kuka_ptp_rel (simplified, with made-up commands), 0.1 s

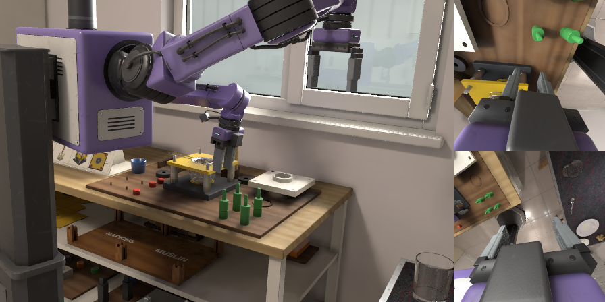R joints 161 65 35 99 -21 -124 66, 450 -400 419, 0 0 -100, 0 -100 0, 94. L joints 72 7 95 79 -67 -119 29, 474 -30 133, -5 12 -99, -99 -13 3, 40. Torso joints 822. Base. Camera -449 -992 515, 68 69 -24, 72 -69 4

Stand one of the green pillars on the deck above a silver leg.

R: PTP_REL {A1 0.02, A2 -0.12, A3 0.02, A4 -0.10, A5 0.14, A6 -0.06, A7 0.01}
L: PTP_REL {A1 -0.51, A2 -1.70, A3 0.50, A4 -1.51, A5 -1.78, A6 1.65, A7 -2.39}
